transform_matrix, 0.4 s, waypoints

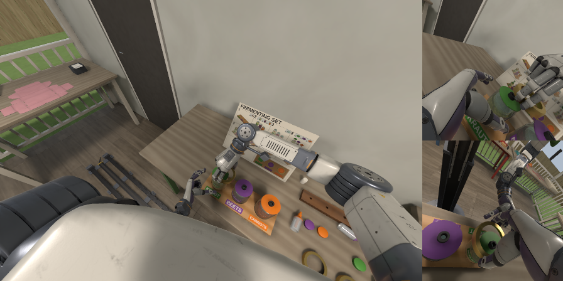R 397 56 175, -1 0 -100, -85 52 0, 83, tips 15 -1 125, 24 96 126, 6 96 125, -10 43 56, -22 42 51. L 354 126 128, 70 -66 -29, -69 -72 -2, 96, tips 15 11 123, 24 -105 125, 6 -104 125, -10 -40 66, -21 -39 60. Base. Head 20 52. Camera 120 26 768, 57 21 -79, 35 -94 0
right matrix: -0.524 -0.852 -0.005 0.397 -0.852 0.524 -0.003 0.056 0.005 0.003 -1.000 0.175; gripper: 0.083; thumb: 0.015 -0.001 0.125; index: 0.024 0.096 0.126; middle: 0.006 0.096 0.125; ring: -0.010 0.043 0.056; little: -0.022 0.042 0.051
left matrix: 0.194 -0.691 0.697 0.354 -0.213 -0.723 -0.657 0.126 0.958 -0.021 -0.287 0.128; gripper: 0.096; thumb: 0.015 0.011 0.123; index: 0.024 -0.105 0.125; middle: 0.006 -0.104 0.125; ring: -0.010 -0.040 0.066; little: -0.021 -0.039 0.060
base: 0.000 0.000 0.000
head: 0.353 0.913

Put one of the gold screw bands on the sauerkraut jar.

right matrix: -0.472 -0.882 0.004 0.409 -0.882 0.472 0.000 0.083 -0.003 -0.004 -1.000 0.157; gripper: 0.068; thumb: 0.016 0.013 0.126; index: 0.023 0.090 0.127; middle: 0.006 0.089 0.125; ring: -0.011 0.043 0.055; little: -0.021 0.040 0.052
left matrix: 0.271 -0.605 0.749 0.337 -0.208 -0.796 -0.568 0.141 0.940 -0.002 -0.341 0.078; thumb: 0.015 0.011 0.124; middle: 0.006 -0.104 0.126; little: -0.022 -0.040 0.059
base: 0.000 0.001 0.000
